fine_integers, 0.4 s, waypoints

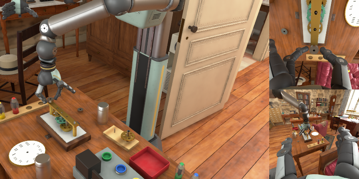R 536 -347 358, 41 91 -7, 91 -40 8, 126, tips 0 -75 145, 23 74 147, 0 74 147, -23 74 147. L 630 85 120, 0 -1 -100, 100 -3 0, 31, tips 0 26 145, 23 -102 129, 0 -23 146, -23 -103 129. Base. Camera 1090 978 791, -64 -57 -52, -71 70 10
53590,-34734,35760,-15482,-10972,-15246,12610,0,-7530,14509,2303,7364,14674,0,7364,14674,-2303,7364,14674,62956,8517,11951,22486,21887,-141,3135,0,2578,14479,2303,-10237,12913,0,-2327,14617,-2303,-10266,12909,0,0,0

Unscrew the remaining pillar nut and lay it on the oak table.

53552,-34657,35769,-15486,-10986,-15249,12610,0,-7529,14510,2303,7361,14675,0,7361,14675,-2303,7361,14675,62943,8490,11937,23890,20412,-145,2144,0,2081,14479,2303,-10256,12897,0,-1932,14617,-2303,-10198,12959,-48,74,2
